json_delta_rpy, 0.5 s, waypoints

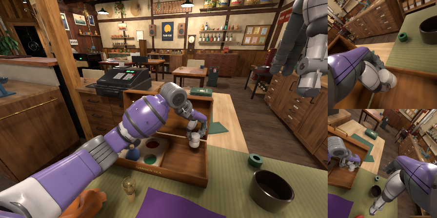R 419 -23 429, 0 0 -100, 100 0 0, 96, tips 15 -12 123, 21 106 124, 4 106 125, -13 107 122. L 611 127 125, 1 0 -100, -83 56 -1, 35, tips 16 -20 125, 23 -70 125, 6 -70 125, -10 -41 57. Base. Head 29 28. Camera 187 44 466, 78 43 -46, 48 -88 0

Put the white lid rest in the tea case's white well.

{"right": {"position": {"x": -0.3, "y": -0.2, "z": 0.3}, "rotation": {"roll": -0.1, "pitch": 0.0, "yaw": 0.0}}, "left": {"position": {"x": -61.1, "y": 109.6, "z": 16.7}, "rotation": {"roll": 0.3, "pitch": 0.3, "yaw": -4.5}, "grip": 0.21, "thumb": {"thumb_x": 1.0, "thumb_y": -15.1, "thumb_z": -3.1}, "index": {"index_x": -0.9, "index_y": 7.5, "index_z": -1.8}, "middle": {"middle_x": 0.0, "middle_y": 8.0, "middle_z": -3.0}, "ring": {"ring_x": 0.0, "ring_y": -1.0, "ring_z": -0.9}}}
